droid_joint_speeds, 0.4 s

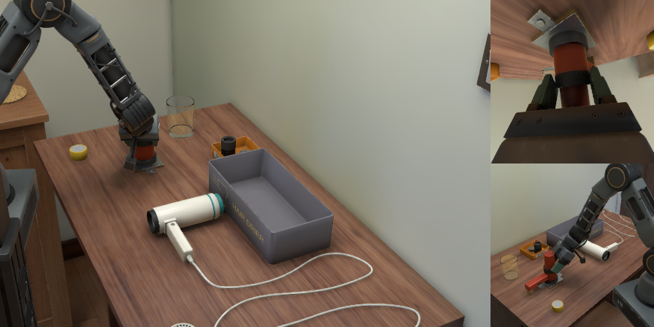R joints 66 31 123 84 37 41, 334 -347 81, 66 -3 -75, 5 100 0, 56. Torso joints 522. Base. Camera -1198 -421 919, 85 -11 -51, -11 -99 3

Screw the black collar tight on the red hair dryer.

[0.00, 0.00, 0.00, 0.00, 0.01, -0.01, 0.13, 0.000, 0.000, 0.000, 0.000]
